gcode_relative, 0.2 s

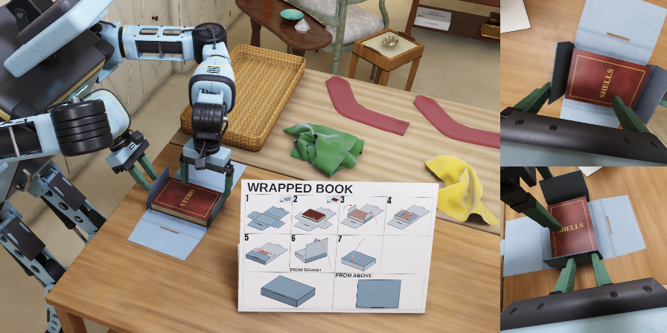R 364 22 72, 57 -1 -82, 0 -100 1, 30. L 506 63 72, 0 -8 -100, -100 1 0, 110. Base. Camera 905 -794 991, -23 71 -67, 94 35 4

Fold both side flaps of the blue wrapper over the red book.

T1 G91 G1 X17.0 Y0.1 Z-6.9 A-0.1 B-0.7 C0.0 S30.2
T2 G91 G1 X-13.1 Y4.5 Z2.6 A-3.0 B0.2 C0.0 S109.5
